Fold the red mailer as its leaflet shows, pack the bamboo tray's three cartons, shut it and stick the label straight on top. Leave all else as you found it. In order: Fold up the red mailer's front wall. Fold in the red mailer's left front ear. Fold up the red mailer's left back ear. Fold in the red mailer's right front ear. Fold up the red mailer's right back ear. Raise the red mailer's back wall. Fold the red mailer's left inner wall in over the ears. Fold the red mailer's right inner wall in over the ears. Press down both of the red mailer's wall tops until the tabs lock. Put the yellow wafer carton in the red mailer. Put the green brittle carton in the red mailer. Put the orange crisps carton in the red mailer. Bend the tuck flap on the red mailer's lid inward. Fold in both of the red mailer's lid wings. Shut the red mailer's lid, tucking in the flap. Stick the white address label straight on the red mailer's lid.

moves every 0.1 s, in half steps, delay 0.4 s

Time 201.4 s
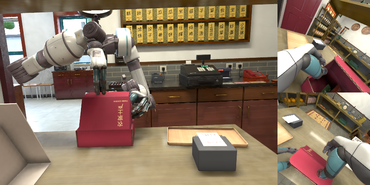C511 R462533466498599516512516402071t521512653i530604654m505603654e354514507 L494563471461541418410500543000t522454653i530432654m506435654e516593628

R494528509500512500500 L500498498t500499500i500501500m500501500
R491542514500516500500 L502494498t500501500i500499500m500499500
R491544514500518500500e493520507 L504492499m500499500
R493532513500514500500 L505490507t500500499i500499500m500498500
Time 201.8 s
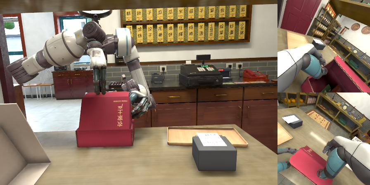C511 R462533466498599516512516402071t521512653i530604654m505603654e354514507 L494563471461542418410500543000t522454653i530432654m506435654e516593627

R496516507 L507492524t500500499i500498500m500498500
L510490539t500504500i500495500m500495500e519496535
L514492552t500509500i500491500m500489500e523494546
R500500500 L520488551t499513500i500489500m500486500e527492546
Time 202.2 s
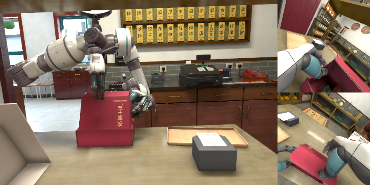C511 R461539468500599516503516401071t521512653i530604654m505603654e353518509 L495562470461542418410500543003t522456653i530431655m506434654e517592626

L528484544t499509500i500490500m500488500
L537476536t500504500i500494500
L548468532t500499500
L542472525e545482519
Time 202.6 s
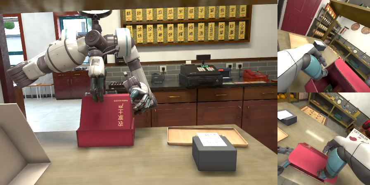C511 R460542469501599516499516401071t521512653i530604654m505603654e352519509 L497560478461542418410500543012t522460653i530426655m506429654e520592633

L522486513
Rt500501501
hold
hold
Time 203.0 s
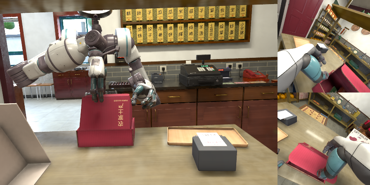C511 R460542469501599516499516401071t522512653i530604654m505603654e352519509 L504555486461542418410500544031t521469653i530417655m506417654e527589640

L500500500
Rt499501500
R502502500
Rt499501499
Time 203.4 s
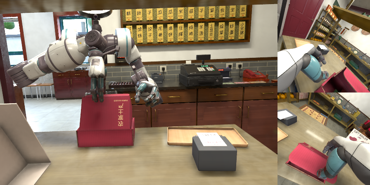C511 R460542469501599516499516401071t522512654i530604654m505603654e352519509 L507554488460542419410500544030t521467653i530417655m506417654e531588641

hold
hold
hold
hold
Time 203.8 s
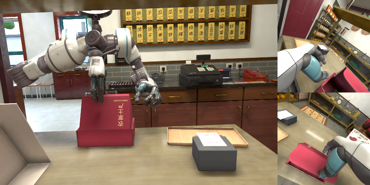C511 R460542469501599516499516401071t521513654i530604654m505603654e352519509 L507553488460542419410500544030t521467653i530417655m506417654e531588641

R500518512496502501500t501502500i500498500m500498500 L505498497500510492500
R499536522490502500500t501506500i500494500m500495500 L511496496499520484500
R501544527485500501500t501509500i500491500m500491500 L515496495498524479500
R501538523482500500500t500510500i500489500m501500500 L513496497498524479500
R502534519478500499500t500503500i500499500m501500500 L511496496499524477500e588440508
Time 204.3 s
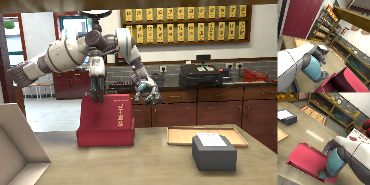C511 R460542469501599515499515401070t521513653i530604654m505603654e352519509 L507554488460543419410500544030t521467653i530417655m506417654e531588641

R501530516471500500500t500502500i500501500 L511496494499526477500
R501526515467500501500t501505500i500499500m500496500 L511494494499526477500
R502524513465500501500 L511494494499526477500
R500522508463500501500e488508508 L511496496498526479500
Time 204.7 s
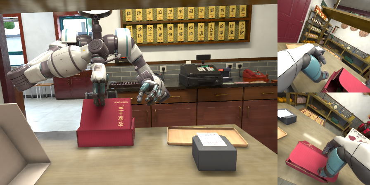C511 R460550474500600504498504400057t521520653i530595654m506599654e350523511 L509553487454548426420514558030t521467653i530417655m506417654e545580643

R501522506461500500500t501504500i500496500m500497500e491508506 L511494494498526479500
R502522502461500500500t500504500m500497500e493512507 L509494494499526477500
R502526502461500500500t500504500i500497500e496518507 L511496494499526477500
R500528500463500501500i500498500m500498500e498518508 L511496494499526477500
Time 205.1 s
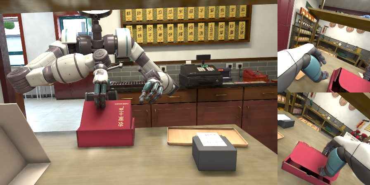C511 R460554475500598480498480402053t521523653i530595654m506597654e347527513 L511552486450556434436527571030t521467653i530417655m506417654e563566643

R499530504465500501500t501504500i500496500m500497500e502520509 L509494494499528477500
R500532510469500502500e504520511 L509494494499528475500
R501532515473500501500t501504499e506520509 L509494494499528475500
R502528511480500500500t500505499i500496499m500497499 L509494494499528475500
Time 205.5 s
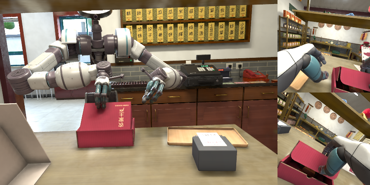C511 R460558475500589454498454411046t521526653i530592654m506593654e346529515 L513551486448563442455537581030t521467653i530417655m506417654e577549641

R500524508488500500500 L509496494499530475500
R501514504494500501500 L511494494499530475500e526422473
Rt501501500 L511494494499528475500e517442475
Rt501501500i500492499m500494499 L507496495499528475500e511456476
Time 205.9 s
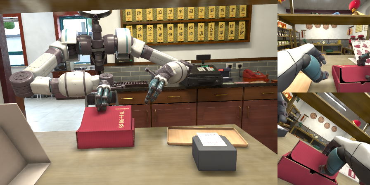C511 R460563477499578437498437422044t521527653i530591655m506592655e347533517 L514551485450572452479544587030t521467653i530417655m506417654e588530637

L509494494499528475500
L507492493499528477500
L507494493501528478500
L505494495501528478500
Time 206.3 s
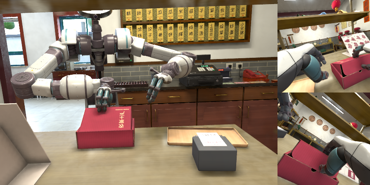C511 R460564477499575433498433425044t521530652i530594655m506594655e347535517 L517550484456580460506547588030t521467653i530417655m506417654e593514631

L505494495499526477500
L507494495499526477500
L507494493499526477500
L507496493499524477500
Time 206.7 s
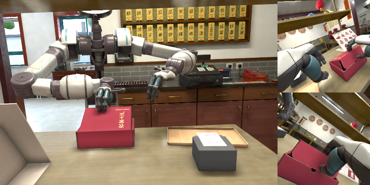C511 R460564477499575433498433425044t521530652i530593655m506594655e347535517 L519549483463587468531544584030t521467653i530417655m506417654e595508626

L507498495500522482500
L505496497500514488500
hold
hold
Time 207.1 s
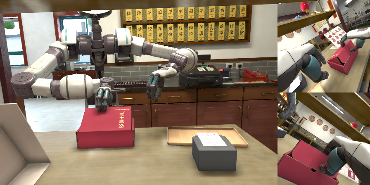C511 R460564477499575433498433426044t521530652i530593655m506594655e347535517 L520548483472592472553538576030t521467653i530417655m506417654e594508621

hold
hold
L500502498
L501502496
